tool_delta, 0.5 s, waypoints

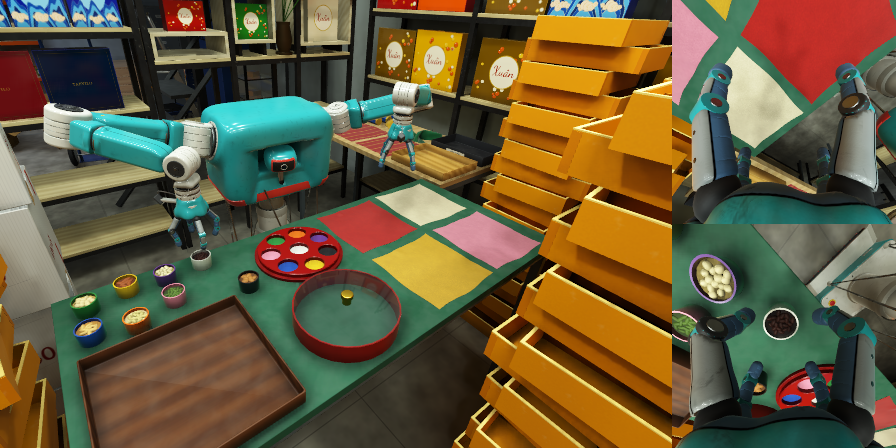R -357 552 813, 0 100 1, 81 -1 59, 82, tips 0 -48 123, 47 0 123, 0 47 123, -47 0 123. L 222 439 1143, 0 100 1, -81 0 -59, 126, tips 0 73 123, 73 0 123, 0 -73 123, -73 0 123. Base. Camera 648, 2 52 85, 100 -4 0

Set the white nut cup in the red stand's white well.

R498496560500500500501t500500500i501500500m500501500r499500500 L500500500 B500500500
